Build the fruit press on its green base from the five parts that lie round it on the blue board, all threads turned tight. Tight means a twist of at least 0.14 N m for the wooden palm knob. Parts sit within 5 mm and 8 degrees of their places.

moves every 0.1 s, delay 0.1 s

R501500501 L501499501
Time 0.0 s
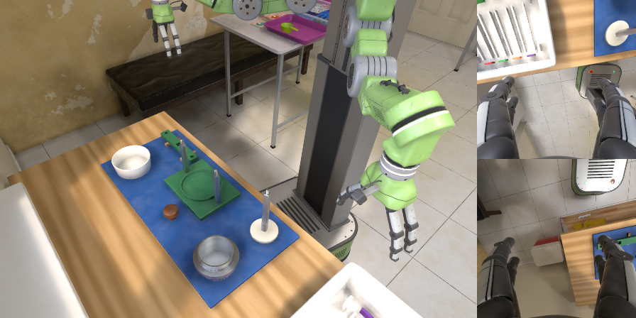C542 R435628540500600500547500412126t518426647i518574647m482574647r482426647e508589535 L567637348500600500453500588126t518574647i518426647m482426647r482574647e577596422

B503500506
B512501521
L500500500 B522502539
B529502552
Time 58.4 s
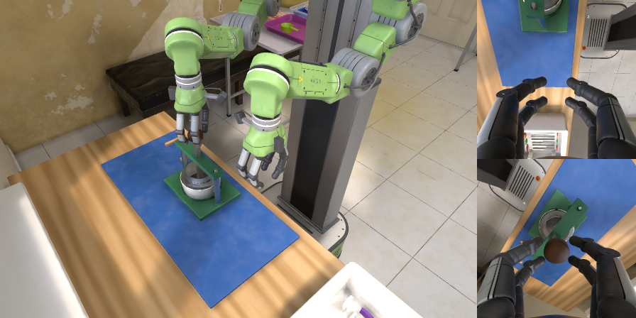C542 R471636419500600500503500400040t519472647i518528647m482527646r482472646e502593487 L514639384500600500577500564030t519523647i518477647m482477647r482523646e570598432

R500500501500439501500
R501500501500439500500
R501499501500439500500e500495500
R500499501500439500500e500500499
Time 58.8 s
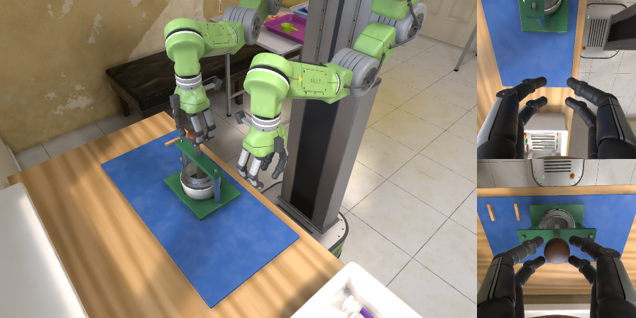C542 R471636419500600500580500440040t519472647i518528647m482527646r482472646e502590488 L514639384500600500577500564030t519523647i518477647m482477647r482523646e570598432

R501499501500438500500
R500499501500438500500e500499499
R501500501500438500500e500501499
R501500501500439500500e500500499
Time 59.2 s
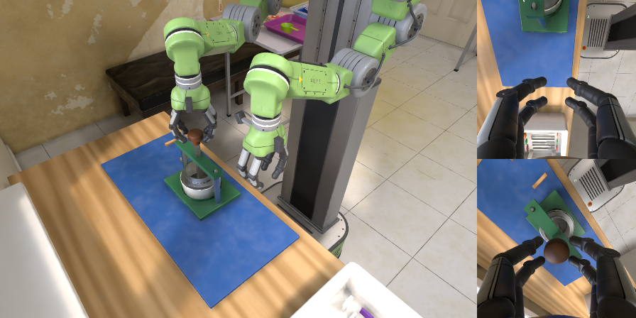C542 R471636419500600500597500525040t519472647i518528647m482527646r482472646e502590488 L514639384500600500577500564030t519523647i518477647m482477647r482523646e570599432

R501499501500439500500e500499500
R501500502500439500500e500502500
R501500501500438500500e500502500
R500499501500438500500e500499500
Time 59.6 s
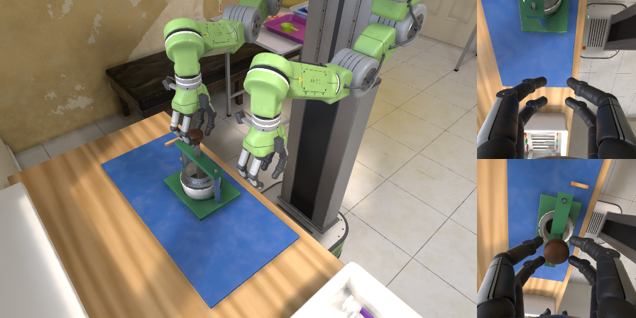C542 R471636419500600500551500586040t519472647i518528647m482527646r482472646e502590488 L514639384500600500577500564030t519523647i518477647m482477647r482523646e570599432

R500499501499438500500e500499500
R500500501499439500500e500502500
R501500501500439500500t500504500i500497500m500498501r500502501e500501500
R501499501500439500500t500509500i500491500m500493501r500508501e500500499
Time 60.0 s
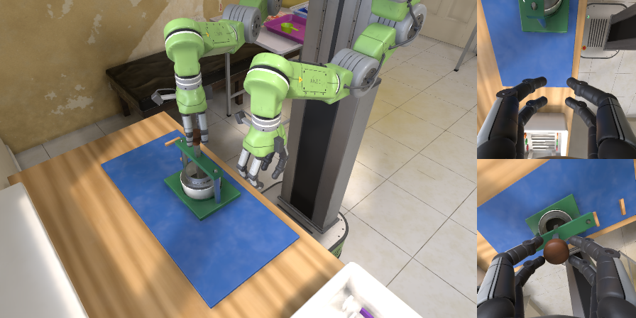C542 R471636419500600500454500589039t519473647i518528647m482527646r482472646e502590488 L514639384500600500577500564030t519523647i518477647m482477647r482523646e570599432

R500499501500443500500t500512500i500488500m500489500r500512500
R500500501500463500500t500506500i500493500m500489500r500506500
Rt499501500i500494500m500494500r500507500
Rt499504498i500495498m500495498r500507497
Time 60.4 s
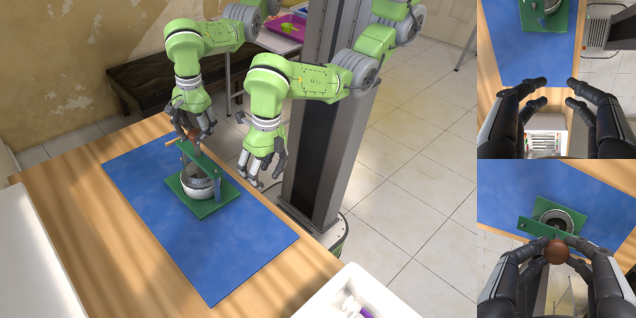C542 R471636419500600501409500542022t519482647i518519647m482520647r482479648e502588488 L514639384500600500577500564030t519523647i518477647m482477647r482523646e570599432

Rt499509497i500489496m500490496r500514495
R500500501500504500500t500514495i500484493m500484493r500519492
R500499501499525500500m500483493
R501499502499547500500t500511495m500483493
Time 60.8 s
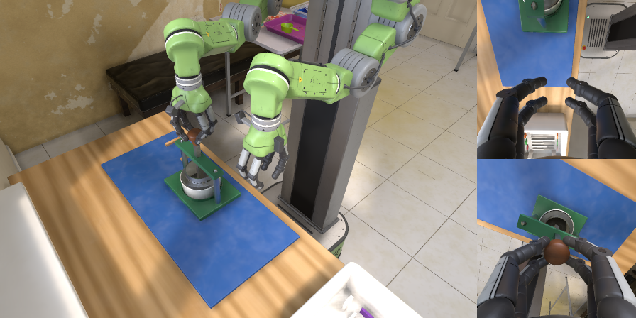C542 R471636419500600501412500547018t519484647i518517646m482519647r482481647e502589488 L514639384500600500577500564030t519523647i518477647m482477647r482523646e570599432

R501499502500559500500m500483493
R500499501500561500500t499510496r500518493
R500499501500562500500
R500499501500562500500
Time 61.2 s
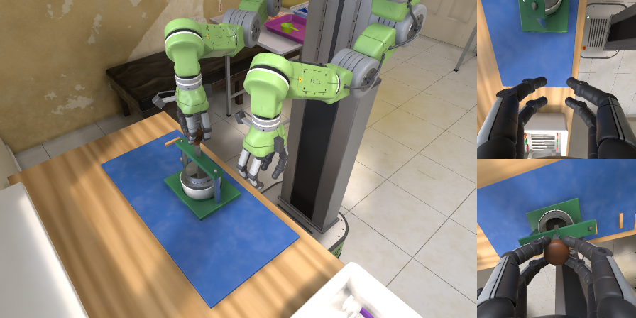C542 R471636419500600500466500594017t519484646i518517646m482519646r482481647e502593488 L514639384500600500577500564030t519523647i518477647m482477647r482523646e570599432

R501499501500562500500e499503498
R501499501500561500500
R501499501500561500500e499501497
R501499501500561500500e499500497
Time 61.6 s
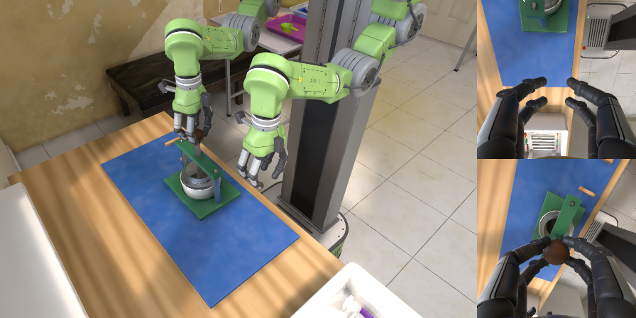C542 R471636419500600500562500579017t519484646i518517646m482519646r482481647e502596487 L514639384500600500577500564030t519523647i518477647m482477647r482523646e570598432

R501499501500562500500e500498498
R500499501500562500500e500498498
R500499501500561500500e499498498
R500499501500562500500e499499498
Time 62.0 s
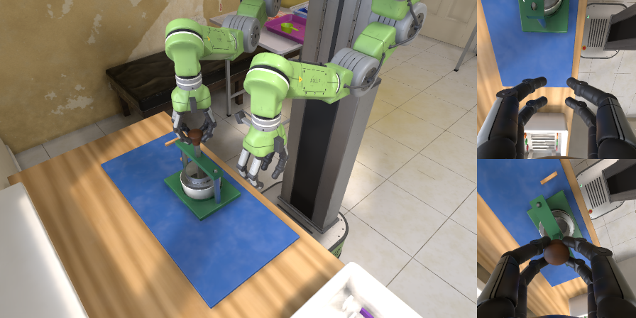C542 R471636420500600500599500512017t519484646i518517646m482519646r482481647e502596487 L514639384500600500577500564030t519523647i518477647m482477647r482523646e570598432

R500499501500562500500e499500499
R500499501500562500500e499500499
R500499501500561500500e499500498
R500499501500562500500e500500498
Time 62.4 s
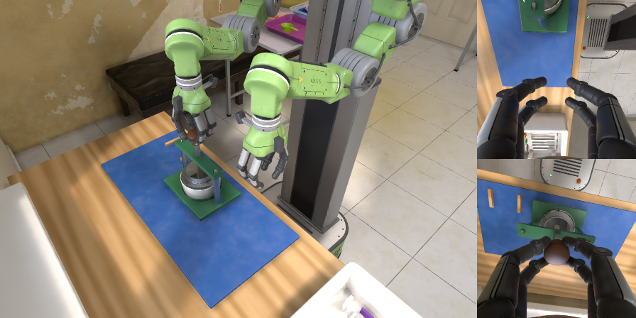C542 R471636419500600500571500430017t519485646i518517646m482519646r482481647e502596487 L514639384500600500577500564030t519523647i518477647m482477647r482523646e570598432

R500499501500562500500e500500499
R500499501500562500500e500499499
R499499501499561500500e500500500
R499499501499561500500t499507497i500489496m500487495r500513495e500501500
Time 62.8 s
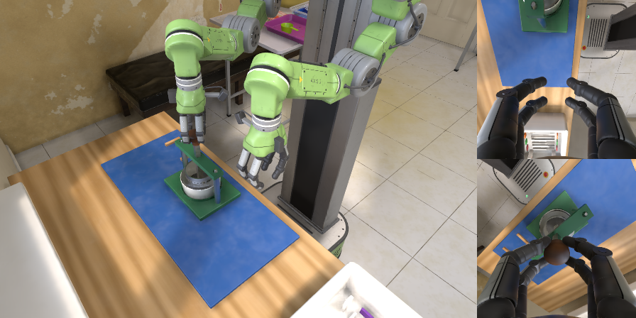C542 R471637419500600501479501402017t519484646i518517646m482519646r482481647e502596486 L514639384500600501577500564030t519523647i518477647m482477647r482523646e570598432

R500499502500562500500t500502499i500496499m500496499r500505499
R500499502500558500500t500499500i500501500m500501500r500499500
R500499501500537501500t500499500i500501500m500501500r500499500
R500499501500514501500t500498500i500502500m500502500r500498500
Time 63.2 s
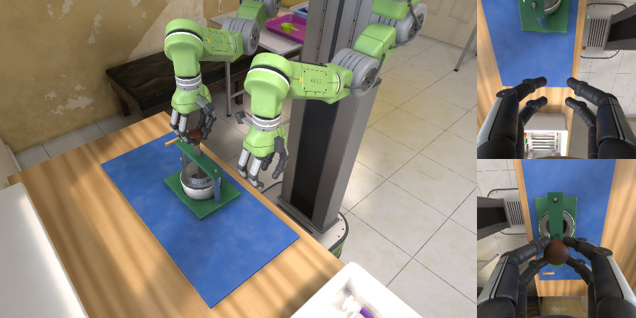C542 R471636419500600500417500444019t519483646i518518646m482520647r482480647e501598486 L514639384500600500577500564030t519523647i518477647m482477647r482523646e570598432

Rt500498500i500503500m500502500r500498500
Rt500494500i500506500m500506500r500495500
Rt499490500i500509500m500506500r500492499
Ri500506500m500504500r500495499
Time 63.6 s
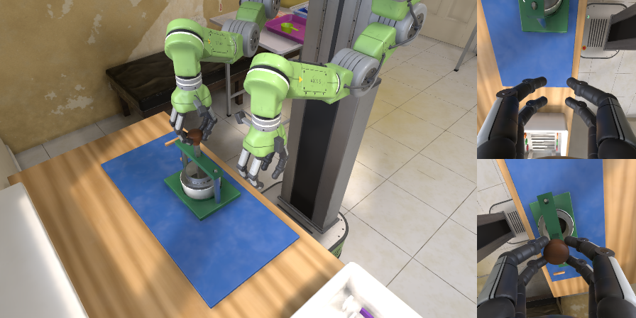C542 R471636419499600500411500455025t519480646i518521646m482523647r482477647e501599486 L514639384500600500577500564030t519523647i518477647m482477647r482523646e570598432

Rt499496500
R500500501500486500500
R500499501500463500500
R501499501500446500500
